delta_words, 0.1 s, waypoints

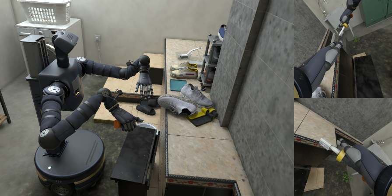R -48 732 853, 16 98 -13, 86 -21 -47, 0, tips 65 96 78, 21 42 88, 5 38 83, -11 38 76, -29 41 67. L -1 707 1173, -11 98 -16, -20 14 97, 30, tips 55 -104 74, 27 -143 97, 4 -154 102, -18 -145 98, -40 -123 85. Base. Camera 1564, 3 53 85, 100 -6 0

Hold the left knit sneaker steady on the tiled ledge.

R right 0 tipaway 0t499499502i500499495m500500493r500500497l500500499 L away 1 tipaway 0 open 1t500500500i500501502m500500500r500500500l500500500 B500500542
